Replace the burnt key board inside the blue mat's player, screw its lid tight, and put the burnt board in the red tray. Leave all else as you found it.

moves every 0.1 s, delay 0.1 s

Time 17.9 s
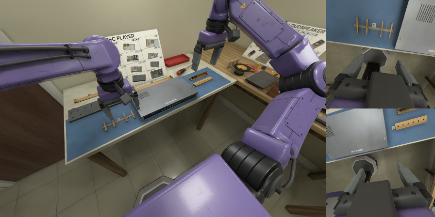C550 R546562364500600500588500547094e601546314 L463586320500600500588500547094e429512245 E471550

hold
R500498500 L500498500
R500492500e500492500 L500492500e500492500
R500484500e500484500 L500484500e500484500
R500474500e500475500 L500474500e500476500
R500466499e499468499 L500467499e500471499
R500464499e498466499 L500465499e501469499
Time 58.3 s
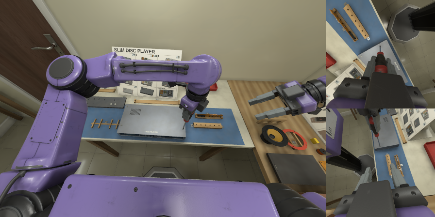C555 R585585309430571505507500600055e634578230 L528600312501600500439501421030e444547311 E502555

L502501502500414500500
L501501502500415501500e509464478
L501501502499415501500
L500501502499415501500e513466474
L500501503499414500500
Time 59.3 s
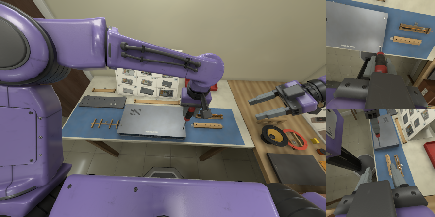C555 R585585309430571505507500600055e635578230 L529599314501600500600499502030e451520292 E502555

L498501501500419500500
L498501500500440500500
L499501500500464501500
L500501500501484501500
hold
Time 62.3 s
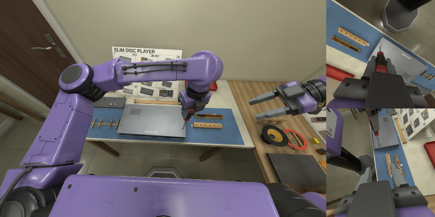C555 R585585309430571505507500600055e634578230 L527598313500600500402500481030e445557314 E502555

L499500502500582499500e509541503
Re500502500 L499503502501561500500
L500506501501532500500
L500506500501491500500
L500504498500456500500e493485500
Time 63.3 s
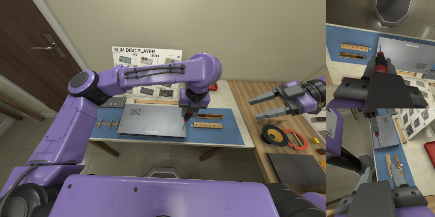C555 R585585309430571505507500600055e635578230 L527599313501600501400501498030e445560315 E502555

L502501499499414500500
L502501500499414500500e501462487
L502501501499414500500
L502501502499414500500e504462483
L502501502499414500500
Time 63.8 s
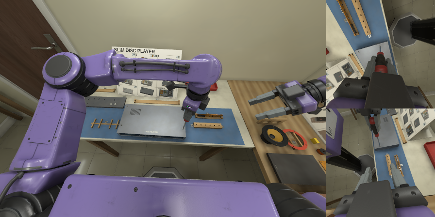C555 R585585309430571505507500600055e634578230 L528599313501600500458500409030e444545310 E502555

L501501502500414501500e508463479
L501501502500415501500
L500501502499415501500e512465475
L499501502499415501500
L499501502499414501500e514467471
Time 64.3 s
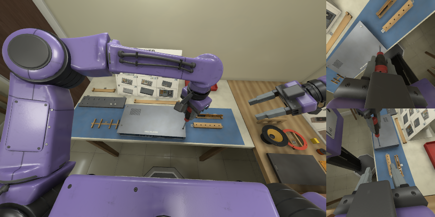C555 R585585309430571505507500600055e634578230 L529599313501600500563500423030e446530302 E502555

L498501501499414501500
L498501501499414501500e518472468
L498501501499414500500
L498501500500414500500e521476464
L498501500500419500500
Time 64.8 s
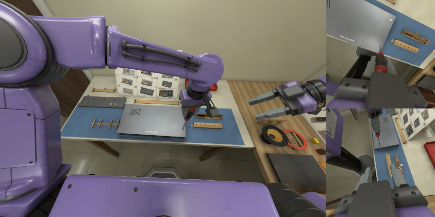C555 R585585309430571505507500600055e634578230 L528599314501600500597499524030e452518290 E502555

L499501500500440501500
L499501500500464501500
hold
hold
hold
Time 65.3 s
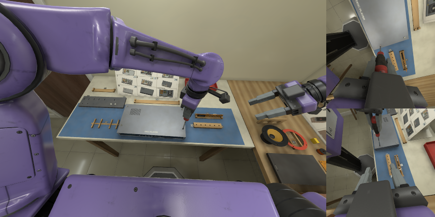C555 R585585309430571505507500600055e634578230 L528599314500600500555500584030e457513281 E502555

hold
L499498500
L500495499500505500500
L500495499501526500500e491505511
L501495499501550500500e485511522
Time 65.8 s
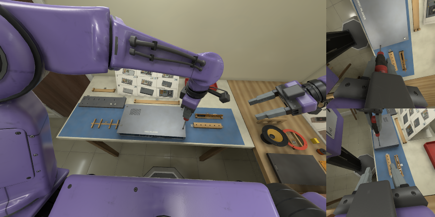C555 R585585309430571505507500600055e634578230 L528599314500600500555500584030e457513280 E502555

L501498499501570500500e481518532
L502499500500580500500
L501500500500584500500e481527536
L501499499500585500500
L501499498500585500500e484532534
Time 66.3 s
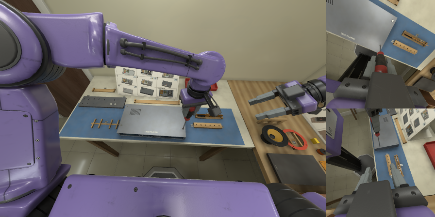C555 R585585309430571505507500600055e634578230 L528598314500600500600500508030e451518290 E502555

L500499498500585500500
L500500498500585500500e488536531
L500500499500585500500
L499500499500586500500e492539526
L499500499501586500500
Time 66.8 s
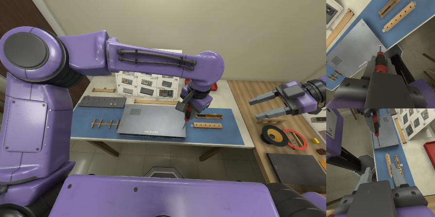C555 R585585309430571505507500600055e634578230 L529598313500600500550500414030e446531302 E502555

L498500499501585500500e494541522
L498500499500585500500
L498500499500585500500e498542518
L498500500500585500500
L498500500500586500500e502542513
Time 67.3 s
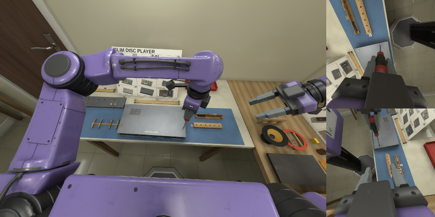C555 R585585309430571505507500600055e634578230 L528598313500600500444500417030e444546310 E502555

L498500501500585500500
L499500501500586500500e506544509
L499500502501585500500
L499500501500586499500e509544505
L499501502500581499500
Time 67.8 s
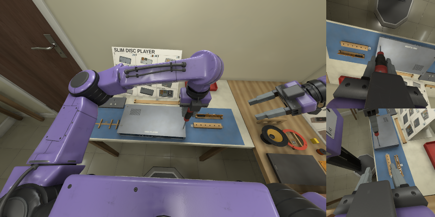C555 R585585309430571505507500600055e634578230 L527598313500600500400500504030e446561315 E502555

L499504501500561500500e504524501
L500506501501532500500e502511500
L500506499501491500500
L500503498500456500500
L500502498499432500500e491468498
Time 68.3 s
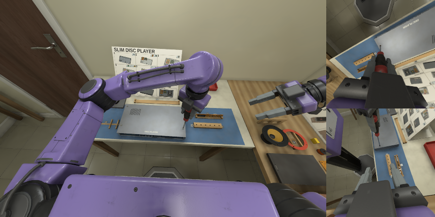C555 R585585309430571505508500600055e634578230 L527599313500600501422500563030e447569315 E502555

L501501498499420500500
L501501498499416500500e494461494
L502501498499415500500
L502501499499415500500e497459489
L502501500499414500500e499460487
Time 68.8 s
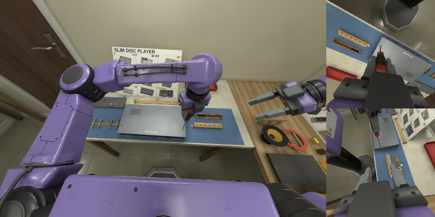C555 R585585309430571505507500600055e635578230 L528599313500600501403501476030e444556314 E502555

L502501501499414500500
L502501501499414500500e502462484
L501501501500414500500
L501501502500414500500e506462480
L500501502500415501500
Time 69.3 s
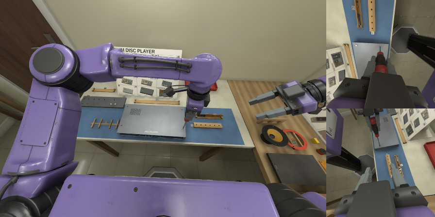C555 R585585309430571505507500600055e634578230 L528599313501600500490500400030e444540308 E502555

L500501502499415501500e510464476
L499501502499415501500
L499501502499414501500e513467472
L499501501499414501500
L499501501499414501500e517471468
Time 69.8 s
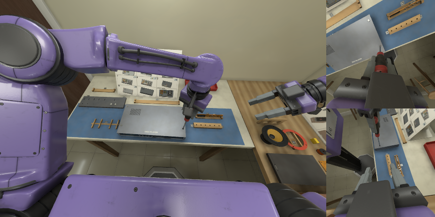C555 R585585309430571505507500600055e634578230 L529599314501600500585499448030e447526299 E502555

L499501500499414501500e518473467
L498501500500414500500e517478469
L498501500500415500500
L498501500500419500500e519481468
L499501500500440500500
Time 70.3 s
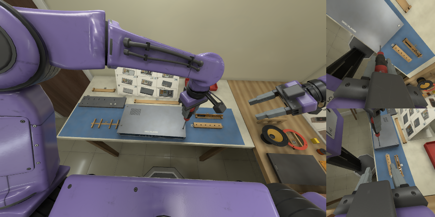C555 R585585309430571505507500600055e634578230 L528599314501600500584500555030e454516287 E502555

L499501500500464501500
hold
hold
hold
hold
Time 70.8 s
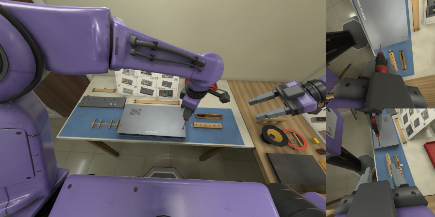C555 R585585309430571505507500600055e634578230 L528599314500600500554500584030e457513280 E502555

L500498499
L500495499500505500500
L500495499500526500500
L500495499500550500500e485511522
L501498500500570500500e480518531
L501499500500580500500
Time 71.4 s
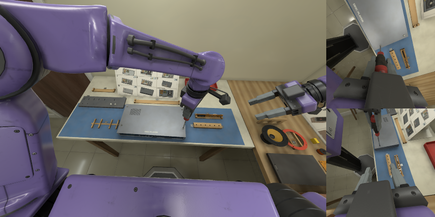C555 R585585309430571505507500600055e634578230 L528598314500600500569500573030e456513282 E502555

L502499500500583500500e481527536
L501499499500585500500
L501500499500585500500e483532535
L500500499500585500500
L500500499500585500500e487535530
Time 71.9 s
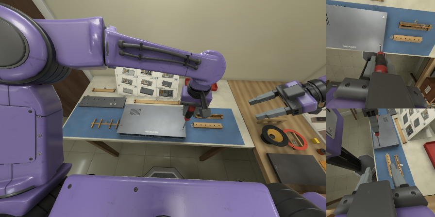C555 R585585309430571505507500600055e634578230 L528598313500600500597500474030e449523295 E502555

L500500499500585500500
L500500498500586500500e491539526
L500500498500586500500
L499500499500585500500e494541522
L498500499500585500500
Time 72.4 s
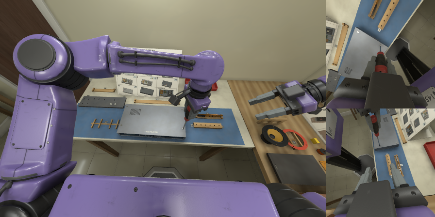C555 R585585309430571505507500600055e634578230 L528598313500600500519500402030e445536306 E502555

L498500499500585500500e497542518
L498500500500585500500
L498500500500586500500e501544514
L498500501500585500500
L499500501500586499500e505543509
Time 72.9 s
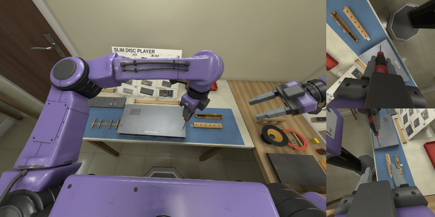C555 R585585309430571505507500600055e634578230 L528598313500600500427500432030e444551312 E502555

L499500501500585499500
L499500501500586500500e508543505
Re500500500 L499500501501581500500
L499503501501561500500e506525501
Re500503501 L500507501500532500500
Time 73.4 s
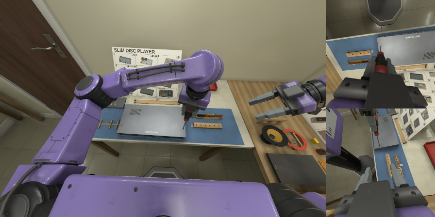C555 R585586309430571505507500600055e634579229 L527598313500600500411500546030e447568315 E502555

L500506500500491500500
L500503499500456500500
L500502498500432500500e491467498
L501501498499420500500
L501501499499416500500e493459493
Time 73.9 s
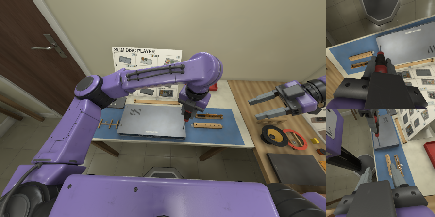C555 R585585309430571505507500600055e634579230 L527599313500600501413500550030e446565315 E502555

L502501499499415500500e495459491
L502501499499415500500
L502501499499414500500e499460487
L502501500499414500500
L501501501499414500500e502462484
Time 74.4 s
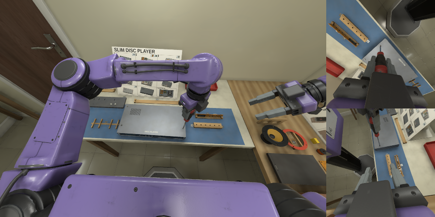C555 R585585309430571505507500600055e634579230 L528599313500600500422500437030e444549312 E502555

L501501502499414500500
L500501502500414500500e506463480
L500501502500414501500
L500501502500414501500e511464475
L499501502499415501500
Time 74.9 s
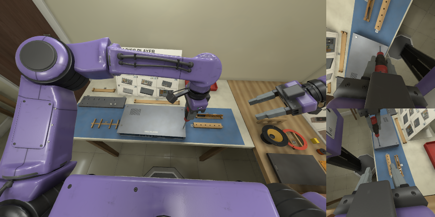C555 R585585309430571505507500600055e634579230 L529599313501600500524500403030e445534305 E502555

L499501501499415501500e514467472
L499501501499415501500
L499501500499414501500e517470468
L499501500499414500500
L498501500500414500500e517478469
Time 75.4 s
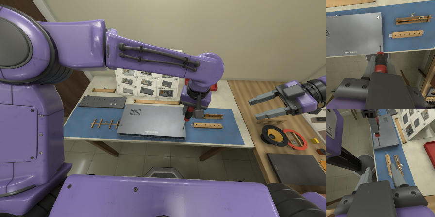C555 R585585309430571505507500600055e634579230 L529599314501600500598500479030e450521294 E502555

L498501500500414500500
L498501500500419500500e519483469
L499501500500439500500
hold
hold
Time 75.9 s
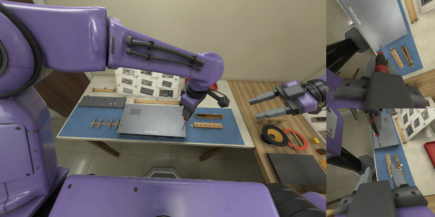C555 R585585309430571505507500600055e634579230 L528599314501600500565500576030e456513282 E502555

hold
L499501500500499500500
hold
hold
L500499500
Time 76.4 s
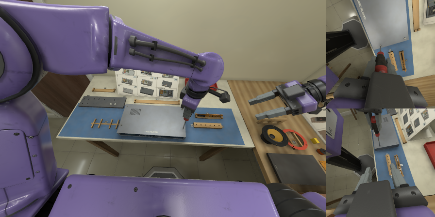C555 R585585309430571505507500600055e634579230 L528599314501600500553500585030e457512280 E502555

L500496500
L500495500500518501500
L501495499500541501500e488508518
L501497499500563500500e482515529
L501498500500575500500
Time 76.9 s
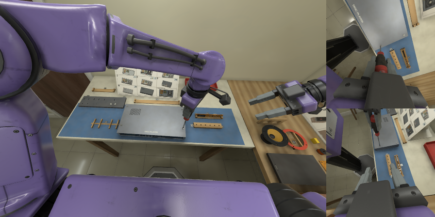C555 R585585309430571505507500600055e634579230 L528598314500600500570500571030e456513281 E502555

L501499500500580500500e480524535
L501500500500581500500
L501500499500582500500e483529534
L501500499500582500500
L500500499500582500500e486533530
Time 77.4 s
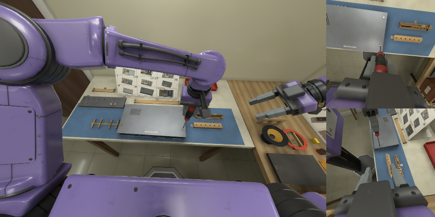C555 R585585309430571505507500600055e634579230 L528598313500600500597500475030e449521294 E502555

L500500499500582500500
L500500499500582500500e490537527
L500499498500582500500
L499500498500582500500e493538523
L499500499500582500500
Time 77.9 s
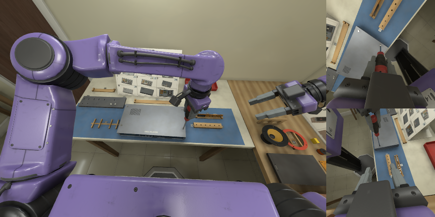C555 R585585309430571505507500600055e634579230 L528597313500600500524500403030e445534304 E502555

L498500499500582500500e497540519
L498500500500582500500
L498500500500582500500e500541515
L498500500500582500500
L499500500500582500500e503542511
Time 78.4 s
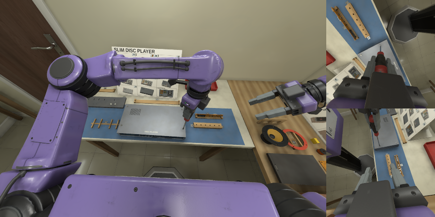C555 R585585309430571505507500600055e634579230 L528597313500600500425500433030e444548311 E502555

L499500501500582499500
L499500501500582499500e507541507
L499500502501581500500
L499502501501565500500
L499505501e505524501
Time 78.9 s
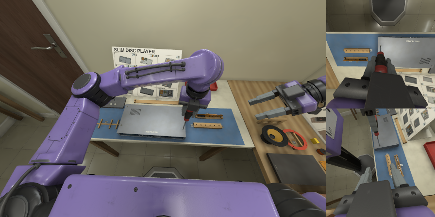C555 R585585309430571505507500600055e634579230 L527598313500600500406500534030e446564315 E502555

Re500498498 L500506500500503500500e500509500
L500505499500467500500e497492500
Re500496498 L501502498499440500500e493473498
L501501498500426500500e492467497
L501501498499420500500
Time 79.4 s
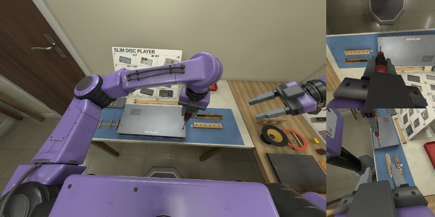C555 R585585309430571505507500600055e634578229 L527599313500600501402500520030e446566315 E502555

L502501499499419500500e495460492
L502501499499418500500e496460490
L502501500499418500500
L501501501499418500500e499462487
L501501501499417500500
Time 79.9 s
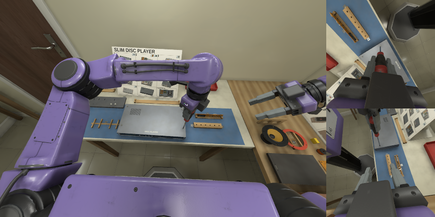C555 R585585309430571505507500600055e634578230 L528599313500600500435501424030e444551312 E502555

L500501502500417500500e503463484
L500501502500417501500
L500501502500418501500e507464480
L500501502499418501500
L499501502499418501500e510466476
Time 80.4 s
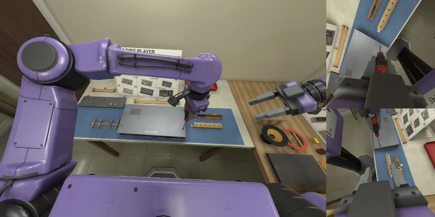C555 R585585309430571505507500600055e634578230 L529599313501600500536500407030e445536306 E502555

L499501501499418501500
L499501501499418501500e513469472
L499501500499418500500
L499501500499418500500e516472469
L498501500500418500500
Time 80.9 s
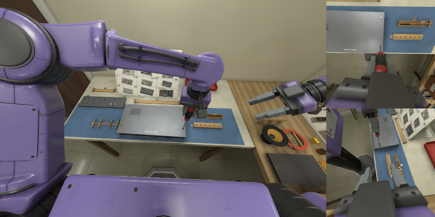C555 R585585309430571505507500600055e634578230 L528599314500600500597500477030e449523296 E502555

L498501500500418500500e519476466
L498501500500418500500
L499501500500434500500
L499501500500458500500
hold
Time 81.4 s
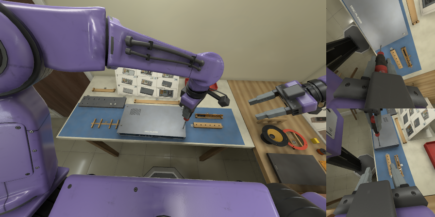C555 R585585309430571505507500600055e634578230 L528599314501600500563500578030e455514283 E502555

hold
hold
hold
L500498500
L500494500
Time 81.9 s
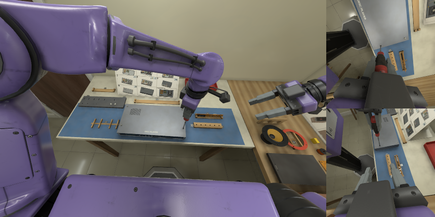C555 R585585309430571505507500600055e634578230 L528599314501600500553500585030e457512280 E502555

L500486501500506501500e495500502
L500479503500513500500e492500505
L501479506500530500500e488506514
L501483510500546500500e487512523
L501490514500561500500e486519531
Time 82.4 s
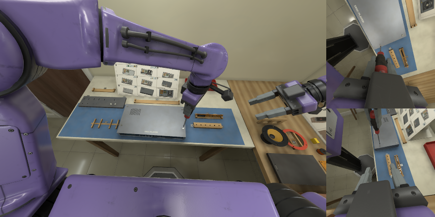C555 R585585309430571505507500600055e634578230 L528593315500600500567500574030e455513281 E502555

L502494516500570500500e486524535
L502497517500574500500e487528536
L502499516500576500500e489531535
L501499517501577500500e491533533
L502499516501578500500e492534530
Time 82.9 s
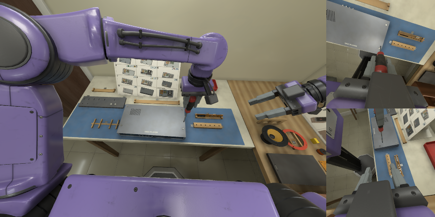C555 R585585309430571505507500600055e634578229 L529591320500600500600500492030e450521294 E502555

L501499517501578500500e494535528
L501499516500578500500e496535525
L501500516500578500500e498536523
L500500516500578500500e499536521
L500500516500578500500e501536519
